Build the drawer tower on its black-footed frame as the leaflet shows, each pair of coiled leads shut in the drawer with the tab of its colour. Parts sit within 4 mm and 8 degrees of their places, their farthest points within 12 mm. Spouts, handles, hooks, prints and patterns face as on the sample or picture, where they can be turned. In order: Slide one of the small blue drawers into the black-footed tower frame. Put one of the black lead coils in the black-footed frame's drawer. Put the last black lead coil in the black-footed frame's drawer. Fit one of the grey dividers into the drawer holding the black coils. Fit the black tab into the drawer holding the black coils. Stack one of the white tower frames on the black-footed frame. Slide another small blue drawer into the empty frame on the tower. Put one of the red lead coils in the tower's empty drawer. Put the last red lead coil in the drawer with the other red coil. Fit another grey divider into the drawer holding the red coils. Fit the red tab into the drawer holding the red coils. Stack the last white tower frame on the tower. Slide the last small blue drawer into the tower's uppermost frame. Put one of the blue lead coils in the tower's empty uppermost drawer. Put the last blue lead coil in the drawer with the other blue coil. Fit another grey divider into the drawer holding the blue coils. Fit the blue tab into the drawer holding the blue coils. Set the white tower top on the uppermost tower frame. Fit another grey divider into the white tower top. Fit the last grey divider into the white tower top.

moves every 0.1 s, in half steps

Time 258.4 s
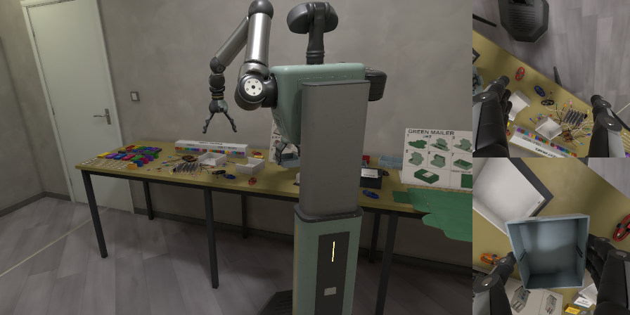C519 R570633627500600502403500476108t500435645i523561646m500561646r477561646e630521618 L477581592500600500401500485126t500576645i523426647m500426647r477426647e526458560

R540496419498466499500
R540498419498464499500
R542500418498464499500
R542504418500466500500
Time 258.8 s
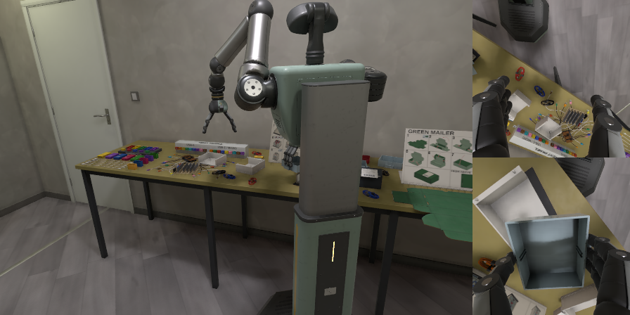C519 R578633610500600501413500451108t500435645i523561646m500561646r477561646e637518618 L476581592500600500401500485126t500576645i523426647m500426647r477426647e526458560

R542506418500466500500e516500498
R541508417498466499500e509500499
R539510421498466499500e511510500
R538512423498466499500
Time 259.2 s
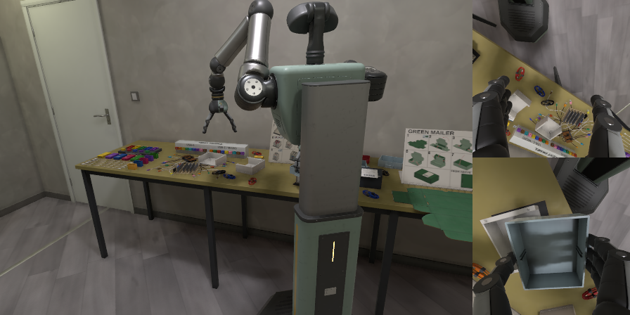C519 R587635593500600500428500431108t500435645i523561646m500561646r477561646e640519617 L476582592500600500401500485126t500576645i523426647m500426647r477426647e526458560

R533510436498472499500e519532501
R525508450500480500500e517538501
R515506469500488500500e511524500
R505500487e504506500
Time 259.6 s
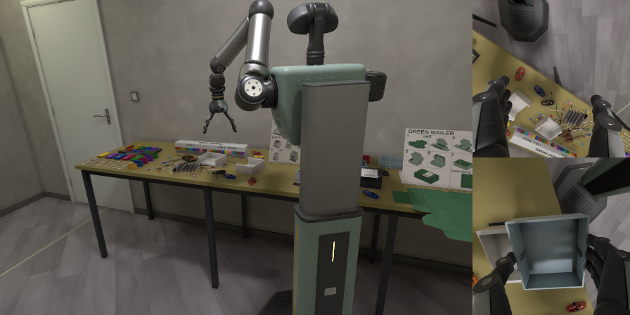C519 R591637584500600500438500421108t500435645i523561646m500561646r477561646e643526618 L477581592500600500401500485126t500576645i523426647m500426647r477426647e526458560

Re504500500
R498498499500500500500
hold
R501500498
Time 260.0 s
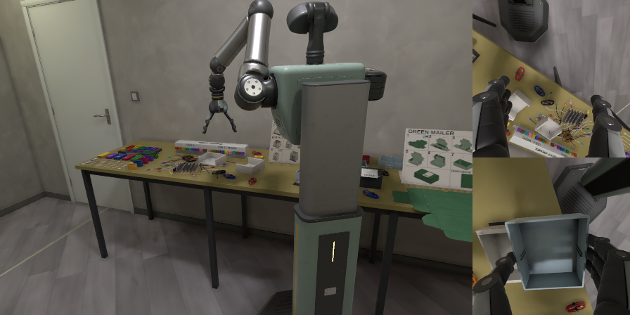C519 R591637584500600500438500421108t500435645i523561646m500561646r477561646e643526618 L476582592500600500401500485126t500576645i523426647m500426647r477426647e526458560

hold
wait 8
R504500517
R508502538502500501500e528490494
R513504553e534486492
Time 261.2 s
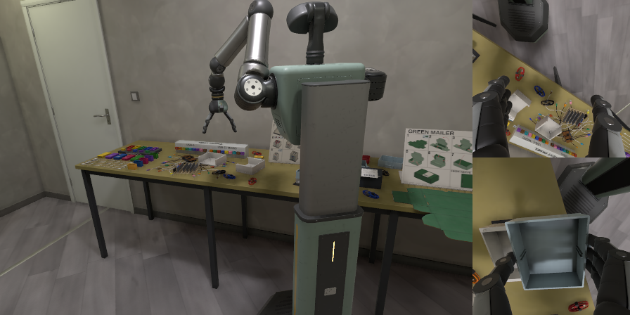C519 R592638588500600500438500421108t500435645i523561646m500561646r477561646e646525617 L476581592500600500401500485126t500576645i523426647m500426647r477426647e526458560

R514504560e543502490
R515502558e548518487
R514504549502498501500e541518489
R508506529e515508495
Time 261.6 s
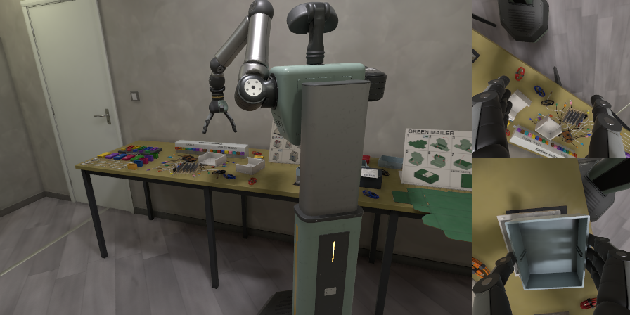C519 R595639600499600500439500421108t500435645i523561646m500561646r477561646e655527615 L477581592500600500401500485126t500576645i523426647m500426647r477426647e526458560

R503512510
R498516499
R499512497
R499508497
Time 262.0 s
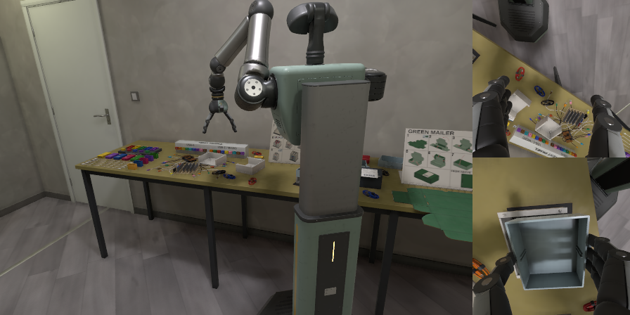C519 R596642602499600501439500421108t500435645i523561646m500561646r477561646e655529615 L476581592500600500401500485126t500576645i523426647m500426647r477426647e526458560

hold
R501498498
hold
hold
hold
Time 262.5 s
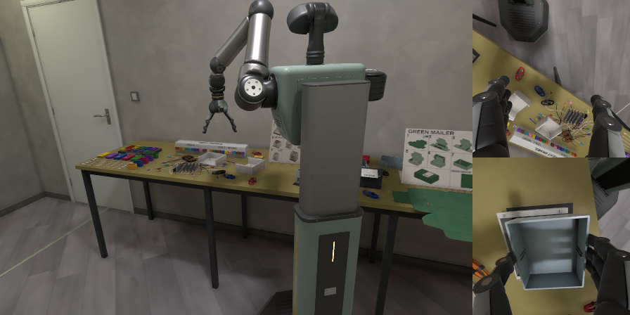C519 R596642602499600501439500421108t500435645i523561646m500561646r477561646e655529615 L477581592500600500401500485126t500576645i523426647m500426647r477426647e526458560

R499510497
R499524497
R501532498
R501532498
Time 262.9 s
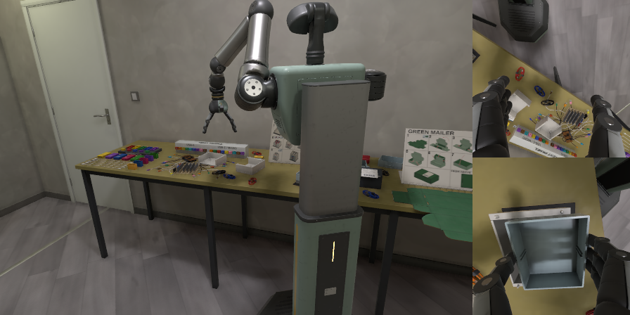C519 R596648602499600501439500421108t500435645i523561646m500561646r477561646e654532615 L477581592500600500401500485126t500576645i523426647m500426647r477426647e526458560

R499528497
R499520497e499524497
Re503516497
hold
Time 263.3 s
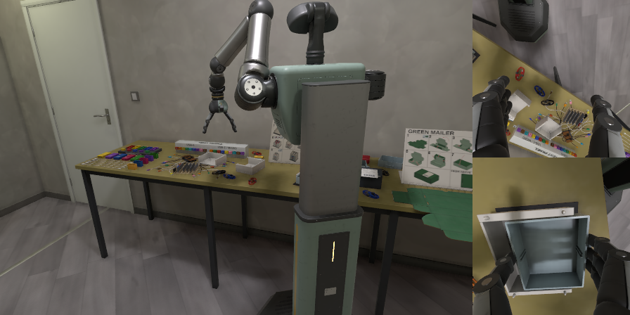C519 R595652602499600501439500421108t500435645i523561646m500561646r477561646e654537615 L477582592500600500401500485126t500576645i523426647m500426647r477426647e526458560

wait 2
R501500498t500506501i500496500m500496501r500496501
Rt500502500i500499500m500499500r500499500
Rt500499500i500501500m500501500r500501500
hold
Ri500501500m500501500r500501500
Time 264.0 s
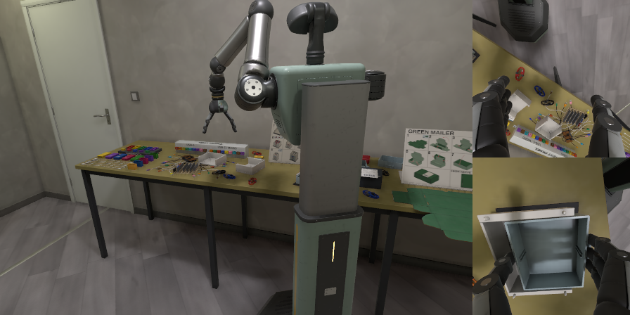C519 R596652602499600501439501421111t500433645i523562646m500562646r477562646e655537615 L477581592500600500401500485126t500576645i523426647m500426647r477426647e526458560

R499498497t500499500i500501500m500501500r500501500
Rt500497500i500503500m500503500r500503500
Rt500495500i500505500m500506500r500506500
Rt500497500m500505500r500505500
Rt500500501
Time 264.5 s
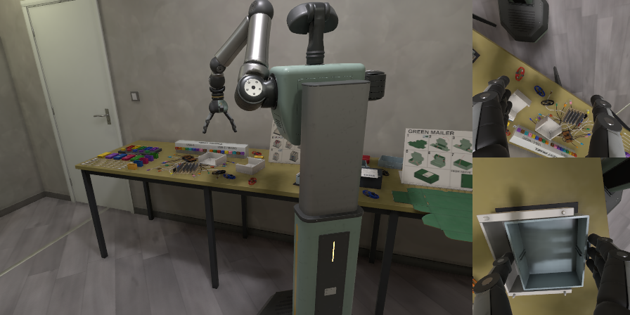C519 R595652602499600501439500421121t500429645i523567646m500568646r477568646e655537615 L477581592500600500401500485126t500576645i523426647m500426647r477426647e526458560

Rt500502500
hold
R501498498501500498500
R500490496510500491500
R498482495519500484500
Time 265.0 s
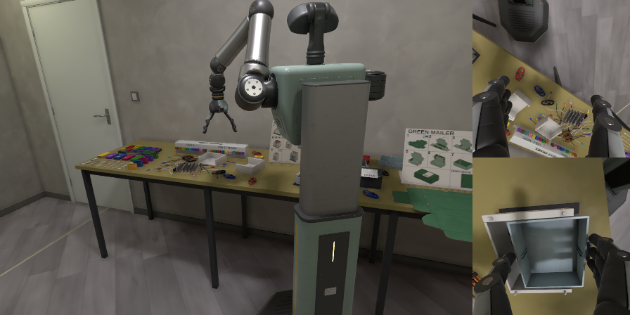C519 R596650602503600506439507421119t500431645i523567646m500568646r477568646e652537615 L477581592500600500401500485126t500576645i523426647m500426647r477426647e526458560

R500482500521500485500
R504486510518500488500
R514492519
R521496524503500497500
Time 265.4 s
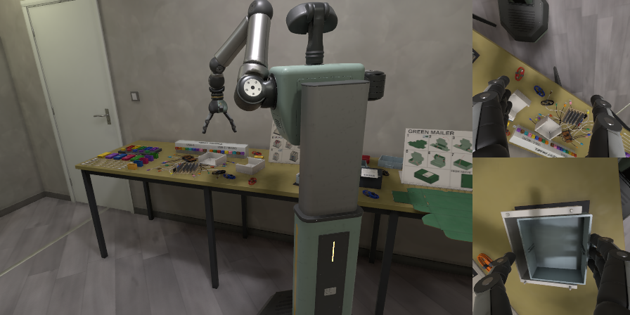C519 R598648605511598516440519422120t500431645i523568646m500568646r477568646e643535617 L476582592500600500401500485126t500576645i523426647m500426647r477426647e526458560

R519498521
R514498512
R507498505
R500496500
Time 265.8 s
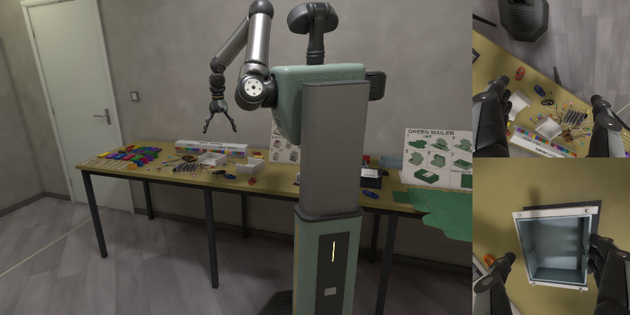C519 R600648608511598516440519423120t500431645i523568646m500568646r477568646e647534617 L477581592500600500401500485126t500576645i523426647m500426647r477426647e526458560

R494484493
R495470487497500501500
R502466484491500507500
R516470483481500514500
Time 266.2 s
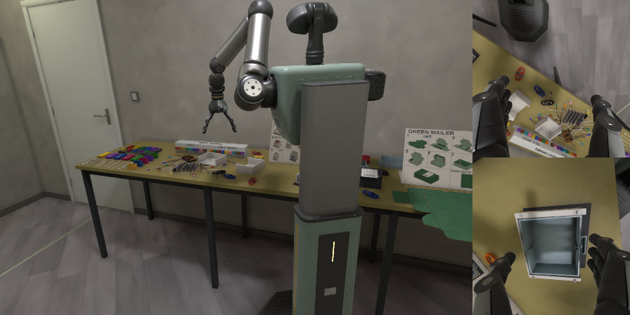C519 R600642605508599511439513422120t500431645i523568646m500568646r477568646e650531616 L476582592500600500401500485126t500576645i523426647m500426647r477426647e526458560

R519478484481500516500
R515486489483500515500
R507494494
hold
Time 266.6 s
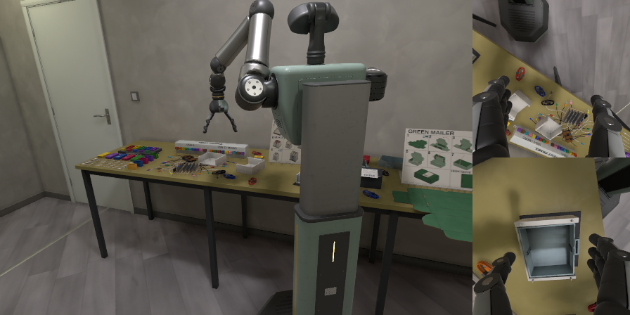C519 R603640603499600501439501421120t500431645i523568646m500568646r477568646e664529611 L477581592500600500401500485126t500576645i523426647m500426647r477426647e526458560

hold
hold
hold
hold
